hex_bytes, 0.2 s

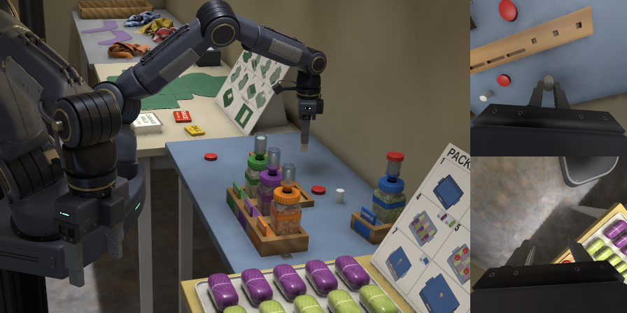R -186 505 786, 0 100 0, 47 0 88, 76. L 221 637 1677, 1 100 0, 7 0 100, 20. Base. Camera 742, 1 39 92, 100 -3 0

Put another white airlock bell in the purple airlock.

8007FC8018008008005008806046B9800800800DD1800800800
